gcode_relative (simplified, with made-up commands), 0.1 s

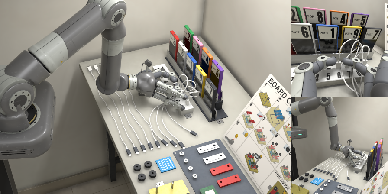R 617 357 68, 98 11 -17, 11 -99 2, 15, tips 0 -20 158, 30 125 157, 0 18 160, -30 119 162. Base. Camera 361 -1024 1251, 7 74 -67, 100 -9 1

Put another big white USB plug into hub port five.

G91 G1 X-2.2 Y-0.4 Z0.9 A0.0 B0.0 C0.0 S14.0
M100 (ring) 0.0 -1.8 1.6
